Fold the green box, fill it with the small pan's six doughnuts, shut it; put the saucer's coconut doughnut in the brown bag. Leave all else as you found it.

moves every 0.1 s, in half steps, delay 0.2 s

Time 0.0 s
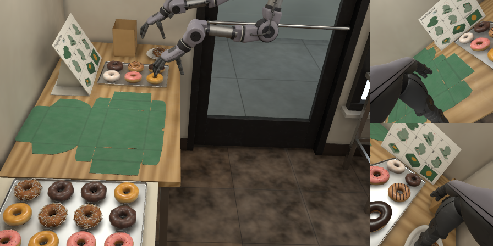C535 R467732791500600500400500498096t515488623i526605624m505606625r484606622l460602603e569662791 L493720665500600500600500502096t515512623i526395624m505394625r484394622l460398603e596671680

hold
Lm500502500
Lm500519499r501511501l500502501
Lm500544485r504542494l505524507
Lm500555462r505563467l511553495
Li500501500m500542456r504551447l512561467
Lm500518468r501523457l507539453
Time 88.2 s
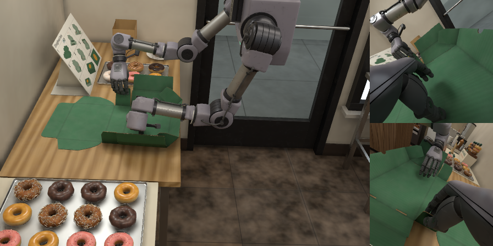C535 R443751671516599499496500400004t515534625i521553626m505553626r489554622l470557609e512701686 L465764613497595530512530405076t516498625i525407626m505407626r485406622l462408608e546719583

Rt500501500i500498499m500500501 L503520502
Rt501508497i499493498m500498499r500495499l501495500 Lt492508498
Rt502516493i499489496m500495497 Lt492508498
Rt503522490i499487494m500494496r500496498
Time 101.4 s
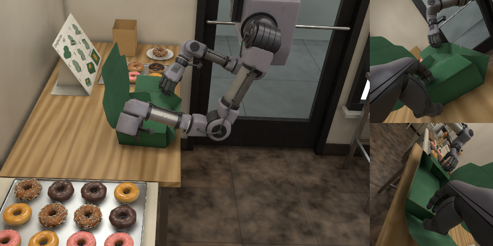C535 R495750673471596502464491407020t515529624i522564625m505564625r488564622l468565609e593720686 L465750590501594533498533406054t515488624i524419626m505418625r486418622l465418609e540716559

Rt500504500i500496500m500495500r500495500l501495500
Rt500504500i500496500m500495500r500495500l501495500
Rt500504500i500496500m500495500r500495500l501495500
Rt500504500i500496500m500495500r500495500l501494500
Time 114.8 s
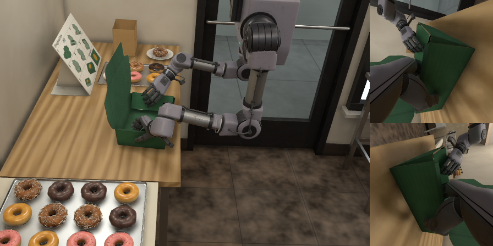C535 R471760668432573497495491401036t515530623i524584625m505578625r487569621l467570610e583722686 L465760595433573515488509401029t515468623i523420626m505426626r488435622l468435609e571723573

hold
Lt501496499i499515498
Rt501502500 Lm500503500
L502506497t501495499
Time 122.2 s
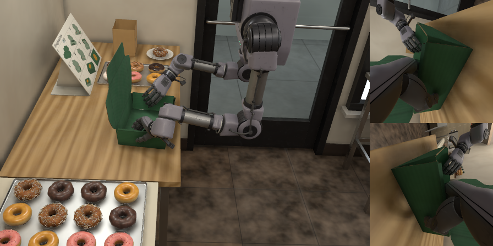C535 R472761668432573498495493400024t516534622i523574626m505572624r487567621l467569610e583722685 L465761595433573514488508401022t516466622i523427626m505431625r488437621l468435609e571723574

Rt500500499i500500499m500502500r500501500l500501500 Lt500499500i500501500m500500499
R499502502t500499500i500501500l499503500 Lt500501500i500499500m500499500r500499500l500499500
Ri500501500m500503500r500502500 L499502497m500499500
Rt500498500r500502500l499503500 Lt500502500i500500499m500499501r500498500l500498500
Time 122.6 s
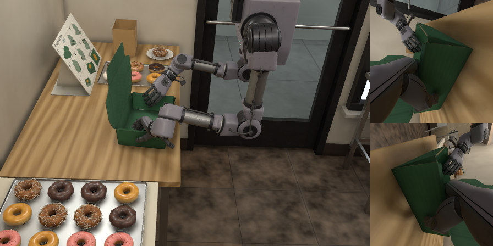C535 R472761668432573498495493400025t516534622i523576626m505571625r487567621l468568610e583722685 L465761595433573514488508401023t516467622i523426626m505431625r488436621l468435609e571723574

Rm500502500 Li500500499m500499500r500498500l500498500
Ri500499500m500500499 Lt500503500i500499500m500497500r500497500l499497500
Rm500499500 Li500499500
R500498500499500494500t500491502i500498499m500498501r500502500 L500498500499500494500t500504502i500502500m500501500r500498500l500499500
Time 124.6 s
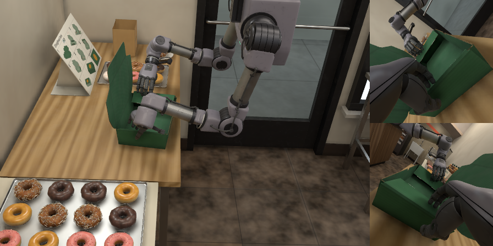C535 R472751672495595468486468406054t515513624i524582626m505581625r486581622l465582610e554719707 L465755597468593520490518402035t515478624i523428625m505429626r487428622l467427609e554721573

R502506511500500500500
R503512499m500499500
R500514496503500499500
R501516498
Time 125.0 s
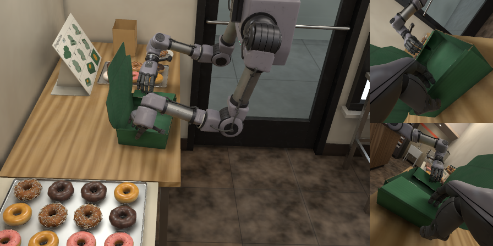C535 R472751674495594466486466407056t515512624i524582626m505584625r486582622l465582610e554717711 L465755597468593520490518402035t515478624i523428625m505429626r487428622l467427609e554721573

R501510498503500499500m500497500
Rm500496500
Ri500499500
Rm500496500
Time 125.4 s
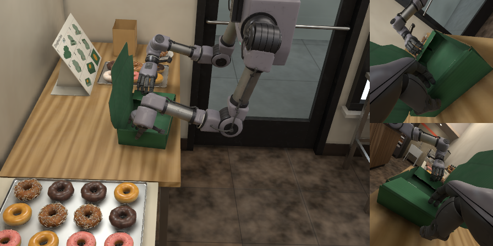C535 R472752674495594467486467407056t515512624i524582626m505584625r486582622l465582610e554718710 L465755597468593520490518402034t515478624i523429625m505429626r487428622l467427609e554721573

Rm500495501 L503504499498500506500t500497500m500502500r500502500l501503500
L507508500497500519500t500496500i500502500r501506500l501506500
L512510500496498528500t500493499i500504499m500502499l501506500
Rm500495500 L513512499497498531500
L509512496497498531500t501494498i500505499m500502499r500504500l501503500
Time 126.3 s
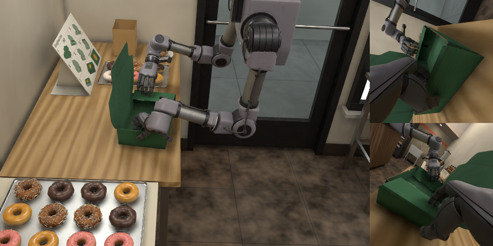C535 R472752674495594467487467407055t515512624i524581626m505583625r486582622l465582610e554718710 L466758596440579515489510401022t515470623i522433625m505432625r488436622l468435609e570723575

L499518494497502505500t500495499i500504500m500502500
L497518493m500502500r500502500
L495516492497502501500t500497500i500503500m500502500r500502500l500501500
Rm500493499 L497512493497502501500t500497500m500502500r500502500l500502500
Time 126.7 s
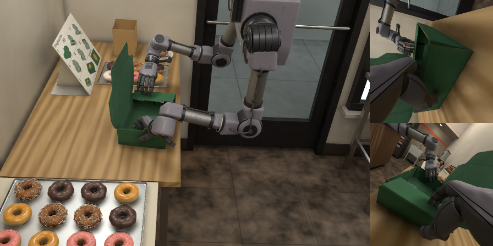C535 R472752674495594467487467407055t515512624i524581626m505583626r486582622l465582610e554718710 L466762595435574513488507401014t515465622i522437624m505435624r488437622l469437609e571723574

L499508494i500504499m500502500r500502500
Lt500498499i500505499m500502500l501503500
Lt500498500m500502500r500502499
Lm500502500r500502499
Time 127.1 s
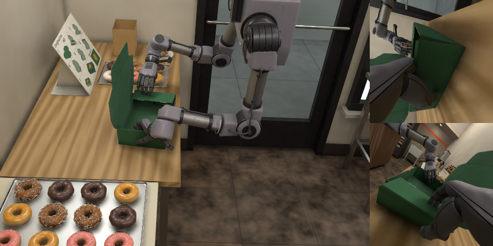C535 R472752674495594467487467407055t515512624i524581626m505582625r486582622l465582610e554718710 L465764594434574513487506401009t516462622i522438624m505437624r488439622l469439609e571723574

R501500498500500500500 L501500498
Lt500498499i500505499m500502499
R500502500 Lt500497499
Lm500502500
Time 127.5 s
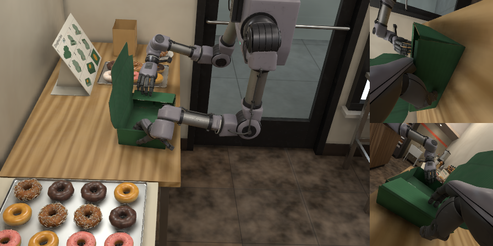C535 R472752674495594466487466407053t515512624i524581626m505579625r486582622l465582610e554718710 L466764594434574513487506401007t516461622i522439624m505439625r488440621l469440609e571723574

Rm500498500
Lt501497499
Rm500499500 L500506500
L500514500
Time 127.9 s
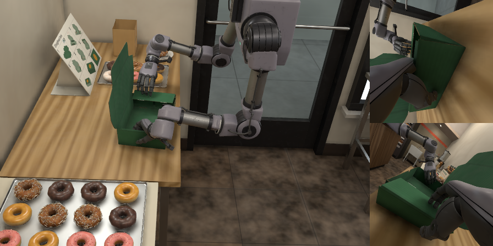C535 R472752674495594466487466407053t515512624i524581626m505579625r486582622l465582610e554718710 L466764594434574513487506401006t515461622i522440624m505440625r488440621l469440609e571723574

Rm500500501 L500520500502500501500
L500526500t501496499
R504498498m500501501 L500528500499500502500t501497500i500503500m500501500
R508490495500502500500 L500526500493498503500
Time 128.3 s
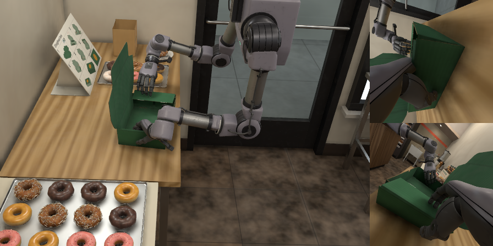C535 R471752674495594466487466407053t515512624i524581626m505579625r486582622l465582610e554718710 L465765594434574513488506401005t515461622i521442624m505440625r488440621l469440609e570723574

R507494485m500502500 L502524501492496505500t501496499i500502500m500502500
R503504473503502499500m500499500l500501500 L501522503493494507500t501495498i500504499
R499510468508500503500t500501500m500499499r500498500l500498500 L502520501496496507500m500502499
R501510479512500508500t500506500i500497500m500497500r500495500l501495500
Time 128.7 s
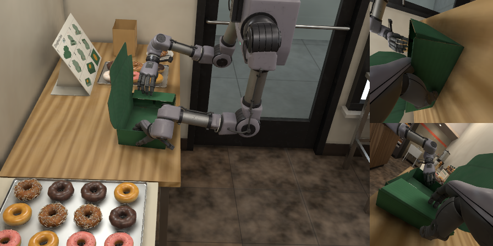C535 R472751672495594467486466407054t515512624i524581626m505580626r486582622l465582610e555719707 L465766594435576507492502400003t515461622i521443624m505442625r488441621l469441609e571723579

R501504487512500510500t501511499i500495499m500497499 Lt501495499
R504502490514500511500t501512499i500494500m500496500r501494500l501494500 Lm500502500
R503504492515502517500i500495500m500496500
R504506493514502523500t500507499i500495500m500495500r500495500l501495500
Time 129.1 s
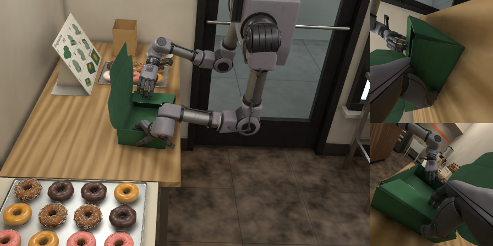C535 R472752667489596475487473404043t515519624i523578625m505577625r487577622l465578610e557721698 L465766594435576505493500400003t515461622i521443624m505442624r488441621l469441609e571723580

R507510493514502530500t500502500i500497500m500498500 Lt501494498i500504499
R509514494514502537500t499502500i500496500m500496500r500495500l501495500
R510516495513502539500t500502500i500496500r500495500l501495500
R511516498512502541500t500503500m500496500r500495500l501495500
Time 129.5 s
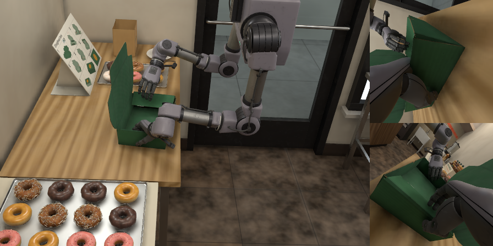C535 R472754666470594485490482402033t516525623i523574625m505573625r487572622l467572610e566723691 L465766594435576505493500400003t515461623i521443624m505442625r488441621l469441609e571723580

R510516499510504537500t500504499i500496499m500497499r500496500l501496500
R509518501510504533500m500497499r500497500l501497500
R508516503511504528500t500503500i500497500r500497500
R507516504509504523500t500503500i500497500m500498500
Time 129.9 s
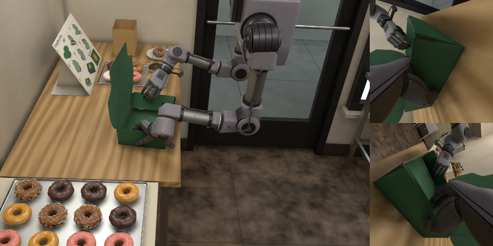C535 R473757666444583494492487401026t515528623i523570625m505568625r488566622l468567610e579722685 L465766594435576505493500400003t515461623i521443624m505442625r488441621l469441609e571723580

R506518506508502514500t501504499m500498500l500499500
R502518508506500506500t500505499i500496499m500497500r500498500l500498500
R498518511503498502500t500501500i500498499m500498500l501498500
R498520511503496499500t500500501i500498500
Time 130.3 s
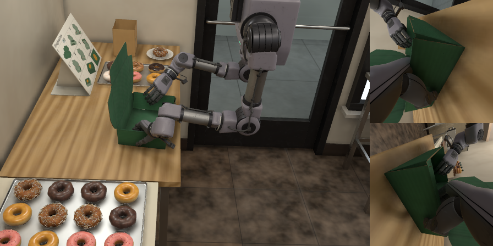C535 R473760667433574500492492401020t516532623i522567625m505566624r488564622l468565610e585722683 L465766594435576505493500400003t515461623i521443624m505442625r488441621l469441609e571723580

R500514507t500501500i500498500m500499500
R501506503t500503499i500497500r500499500
Rt500504499i500496499
hold
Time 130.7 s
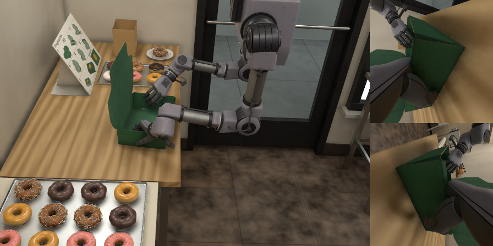C535 R473763669433574500494494400017t516533623i522566625m505565624r488563622l469563610e584722685 L465766594435576505493500400003t515461623i521443624m505442625r488441621l469441609e571723580

R502500501t500504499i500496499m500497499r500498499l500498500 L502500501500500500500
Rm500497500l501497500
Ri500496500m500497500 Lm500503499
Ri500496500m500497500
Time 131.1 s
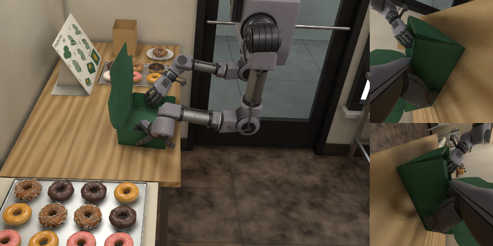C535 R473763669433574500494494400011t516537622i522564624m505563624r488562621l469562610e584722685 L465766594437577504494500400003t515461623i521443625m505442625r488441621l469441609e570723580

Rt500502500
Ri500496499m500497499l500499500
Ri500496499l500498500
Rt501503500i500496499m500497500
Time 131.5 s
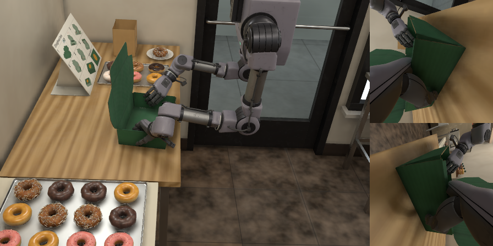C535 R473763669433574500494494400009t515538622i522562625m505561625r488561621l469560610e584722685 L465766594436576504493500400003t515461623i521443625m505442625r488441621l469441609e571723580

hold
Ri500496499m500497499l500498499
Rt500504499i500496499m500496499l500497499
R500502500
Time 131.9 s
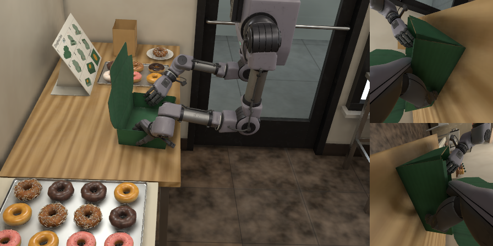C535 R473763669433574500494494400007t516539622i522561625m505560625r488561621l469559610e584722685 L465766594436576504493500400003t515461623i521443625m505442625r488441621l469441609e571723580

R500504500l500499500
R500508500t501505498
R500514500
R502520501l500498500
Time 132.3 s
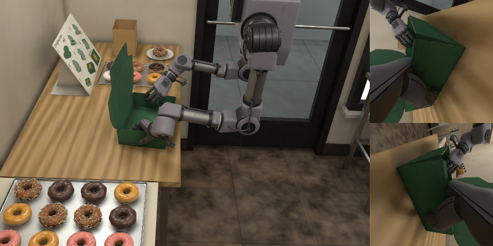C535 R473763669433574500494494400005t515539622i522559624m505559625r488561621l470558609e584722685 L465766594436576504493500400003t515461623i521443625m505442625r488441621l469441609e571723580

R502526501i500498500
R502530501t501504499i500497499
R503530499504502500500l500498499
R503528499508504503500m500498499l500497499
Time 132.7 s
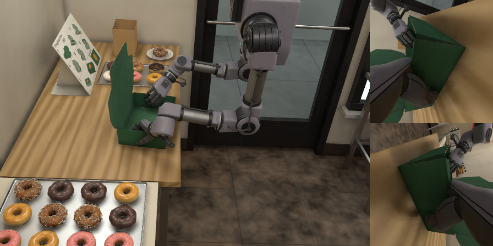C535 R472765669434575500493494400004t515539622i521558624m505558625r488561621l470558610e583722685 L465766594436576504493500400003t515461623i521443625m505442625r488441621l469441609e571723580

R503526499508506505500i500498500l500498499
R503524499508504505500l500499500
R504522500m500498500
R504520500502500504500
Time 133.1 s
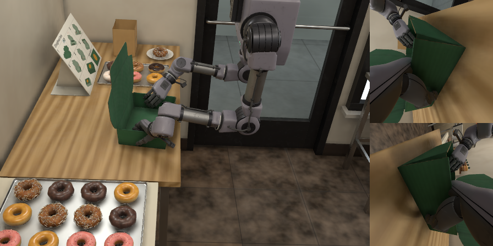C535 R472766669435576507488499401003t515539622i521557624m505557624r488561621l470557609e583722679 L465766594436576504493500400003t515461623i521443625m505442625r488441621l469441609e571723580

R504520500501500506500t501505499
Ri500497499
Rm500497499
Rt501506498 L503500499500500500500
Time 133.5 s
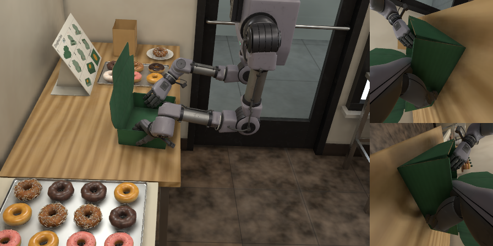C535 R472766669435576509487500401003t515539622i521557624m505557625r488561621l470557609e583722678 L465766594436576504493500400003t515461623i521443625m505442625r488441621l469441609e571723580

hold
hold
hold
R503514502497494505500 L501502498505504503500t500496499i500503499m500502499
R505510503493492507500t501504499i500498499m500498499 L502504497508508505500t500499500i500501500m500501500
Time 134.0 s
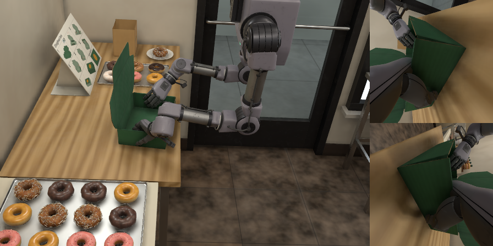C535 R472766669436576509487500401003t514539623i521557624m505557625r488561621l470557609e583722678 L465766594436577504494500400003t515461623i521443625m505442625r488441621l469441609e571723580

R505506503492490509500t500501500i500499500m500499500 L502504497508510505500t500501500i500499500m500499500
R505502503493490507500t500501500i500501500m500501500l500501500 L503504495508510505500t500499500
R504500505494492506500t500500499r500501500 L502502494t500499499r500499500l500499500
R502498504t500502499m500500499r500499500l500499500 L503500495504506505500
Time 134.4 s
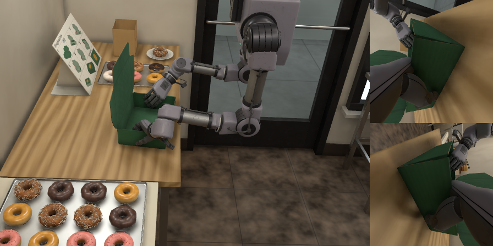C535 R472766669435576504490496401005t515538623i521557624m505557625r488561621l470557609e583722682 L465766595435575510490504401005t516463623i521443625m505442625r488441621l469441609e571723576

R502496504497494505500t500501499m500500499r500501500l500499500 L502496497t500501499i500499500m500498500r500497500l499498500
R502488501t500499500i500501500m500502500r500502500l500501500 L502488497r500498500
R502456501t499495500i500505500m500506500r499506500l499506500 L501458498t500504500i500495500m500496500r500495500l499495500
R500422500t500495501i500503501m500504501r500503500l499504500 L501424498t500503501i500497500r500498500l499497500
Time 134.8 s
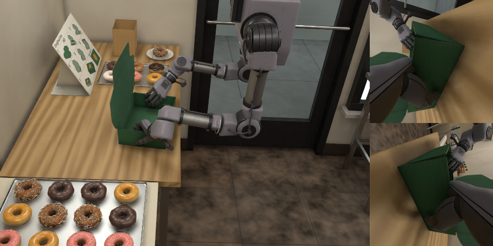C535 R473765669434575501493495400006t515538623i521558624m505558624r488561621l470558610e583722684 L465764594434574512488505401007t516463622i522441625m505440625r488439621l469439609e571723574

R502408501497500498500t500494501i501506501m500506501r500505500l499507500 L501408498502500497500t500507501i501494500m500495500r500495500l499495500
R503410502494502491500t500495501m500502500r500502501 L505410496502498489500i500498500m500498500r500498500l500498500
R512412510488504474500t500493501i501506500m500505500r499506501l499507500 L512410489506496473500t499508501i500495500m500495500r500495501l499495500
R519422515484506459500t500490501i501508500m500507500r499508501l498508500 L518420483508494458500t499509501i501493500m500493500r499493501l499493500
